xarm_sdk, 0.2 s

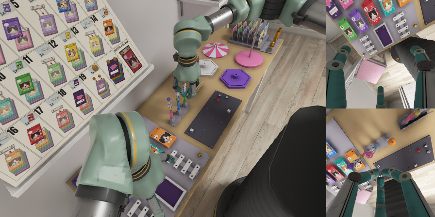R 545 -86 177, 0 6 -100, -86 -50 -3, 9, tips 0 -12 146, 11 6 146, -11 7 146. L 420 270 257, 0 0 -100, 0 -100 0, 142, tips 0 82 147, 71 -41 147, -71 -41 147. Camera 282 303 699, 45 -42 -79, -79 -59 -14
right.set_servo_cartesian([544.9, -86.1, 177.2, -178.5, 2.8, -59.8])
right.set_gripper_position(56)
right.move_thumb(0.0, -12.4, 146.0)
right.move_index(11.0, 6.2, 146.2)
right.move_middle(-11.3, 6.6, 146.2)
left.set_servo_cartesian([420.5, 270.0, 256.9, -180.0, 0.1, 0.0])
left.set_gripper_position(850)
left.move_thumb(0.0, 82.0, 146.6)
left.move_index(71.1, -41.0, 146.5)
left.move_middle(-71.1, -41.0, 146.5)

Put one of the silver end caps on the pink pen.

right.set_servo_cartesian([568.7, -62.1, 199.9, -177.1, 2.7, -47.2])
right.set_gripper_position(0)
right.move_thumb(0.0, -8.6, 144.2)
right.move_index(5.6, 3.5, 143.4)
right.move_middle(-5.9, 3.8, 143.4)
left.set_servo_cartesian([420.5, 270.1, 256.9, -180.0, 0.1, 0.0])
